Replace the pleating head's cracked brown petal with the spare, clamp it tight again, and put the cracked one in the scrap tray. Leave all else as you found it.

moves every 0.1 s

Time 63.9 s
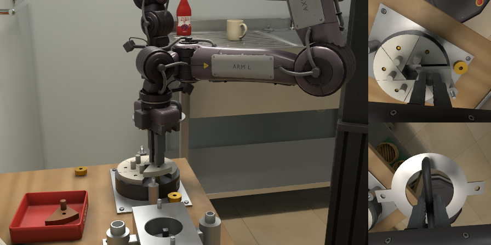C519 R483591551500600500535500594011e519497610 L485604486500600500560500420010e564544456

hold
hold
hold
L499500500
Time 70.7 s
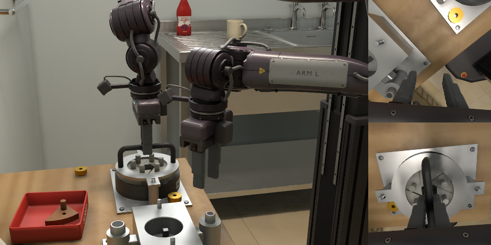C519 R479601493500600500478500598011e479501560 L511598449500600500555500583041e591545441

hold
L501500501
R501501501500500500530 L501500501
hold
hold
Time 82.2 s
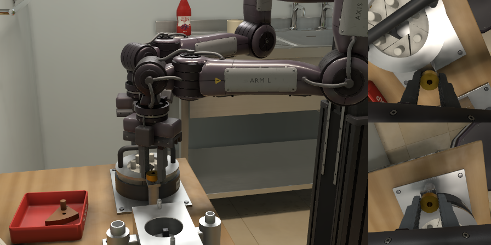C519 R474607515500600501600500492027e548549567 L484607471500600500587500451027e573549457

R501500499499558501500 L500499499500559501500
R500500499499558501500 L500499499500559500500
R500500499499559501500 L500499499500558501500
R500500500500559501500 L499499499500558501500
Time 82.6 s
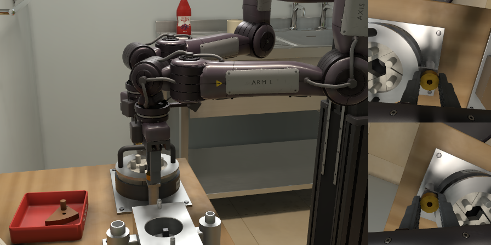C519 R474607515500600500556500417027e548549567 L484607471500600500515500401027e574549458

R500500500500558501500 L499499500500558500500
R500500500500558501500 L499499500500558501500
R500500500500558501500 L499499500500558501500e487499500
R500500500500558501500e489499490 L500499500500558500500
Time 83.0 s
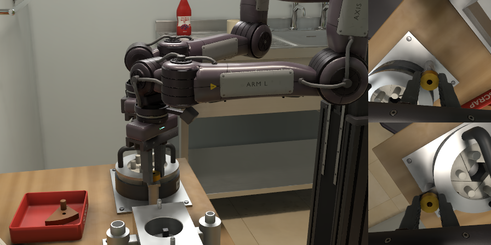C519 R474607515500600500471500404027e545548566 L484607471500600500433500426027e570548459

R500500500500559501500 L500499500500558501500
R500500500499559501500 L500499501500559501500
R500500500499558501500 L500499501499559500500
R500500501500558501500e495499492 L500499501499558500500e488499497
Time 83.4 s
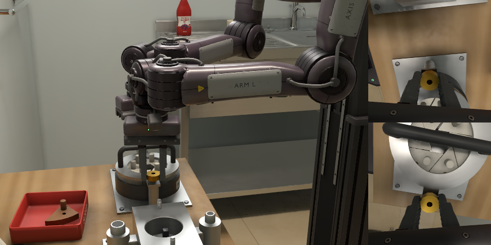C519 R474607515500600500407500463027e540548561 L484607470500600500400500507027e564548458

R500500501500558501500e500500496 L500499501500558501500e495500498
R500500501499558501500e501500497 L501499501500559501500e498500498
R501500501500559501500e501500498 L501499501500559500500e499500499
R501500501500559501513e502500498 L501499501500558500513e500500499
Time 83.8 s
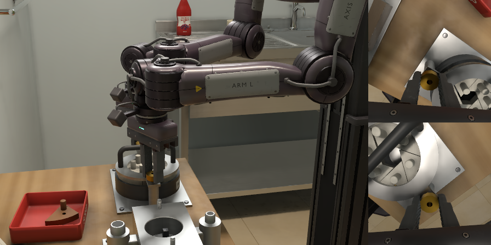C519 R474607515500600500413500550027e540548561 L484607471500600500442500582027e563548458

R501500501500558501500e502500498 L501499500500558501500e500500498
R501500501500550501500e501501501 L501499500500551500500e499500500
R501500501500509501500 L501499500500509500500
R501500500500465500500 L501499501500465500500
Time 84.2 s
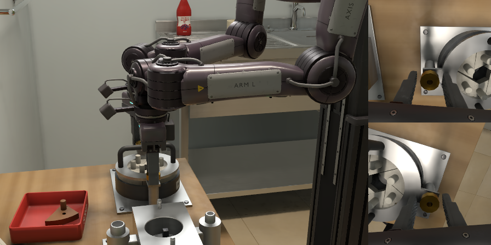C519 R474607515500600500437500578040e541548561 L484607471500600500476500597040e564548459

R501499500500445500500 L501499501500445500500
R501499500500442500500 L501499500500441501500
R501499500500442500500 L501500500500441501500
R500499501500442501500 L501500500500442500500
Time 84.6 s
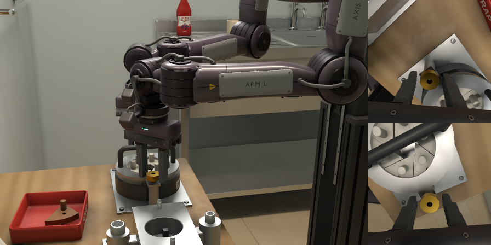C519 R474607515500600500400500500040e544548565 L484607471500600500409500542040e570548459

R501500501500441500500 L501499500500442500500
R501499500500442500500 L501499500500442500500
R501499500500442500500 L501500500500442500500
R500499500500442500500 L500500500500442500500
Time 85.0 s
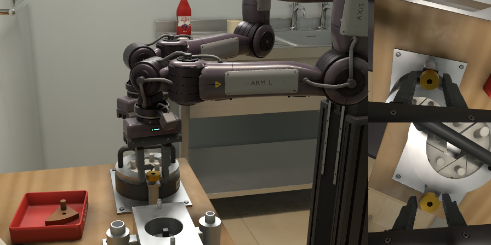C519 R474607515499600500438500422040e547549567 L484607471500600500410500456040e573549458

R500500500500442500500 L500499500500442500500
R501500500500442500500 L501499500500442500500
R501499500500441500500 L501499500500441500500
R501499500500441500500 L501500500500441500500
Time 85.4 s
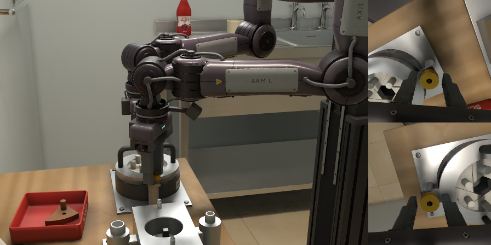C519 R474607515499600500522500402040e548549567 L484607471500600500478500402040e574549458

R501499500500442500500 L501500500500442500500
R501500500501442500500 L501499500500442500500
R501500500501442500500 L501499500500442500500
R501500500500442500500 L500499500500442500500
